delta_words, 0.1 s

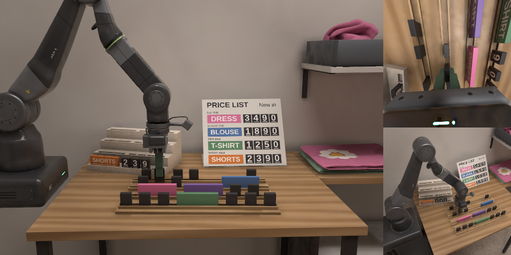R -99 361 1088, 0 100 0, 0 0 -100, 11. Base. Camera 1225, 0 20 98, 100 1 0

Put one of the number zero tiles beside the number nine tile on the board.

R up 12 away 7 ccw 9 close 11 B500500500
